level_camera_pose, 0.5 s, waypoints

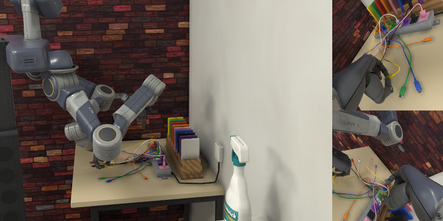R -107 510 1712, 2 97 25, -42 -22 88, 17, tips 15 24 124, 15 69 125, 6 43 74, -10 40 66, -21 39 59. L -261 705 1708, 5 100 7, -54 9 -84, 0, tips 18 -36 106, 19 -53 108, 7 -44 66, -9 -40 58, -21 -40 53. Base. Camera 739, 0 26 97, 100 1 0
R473627678502597525458478588017t500500500i500500500m500500500r500500500l500500500 L435676677505600507446509416000t500500500i500500500m500500500r500500500l500500500 B500500500

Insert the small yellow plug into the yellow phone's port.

L442669663525593473462484409000t501494497i501507496m500499497r499498498l500499499
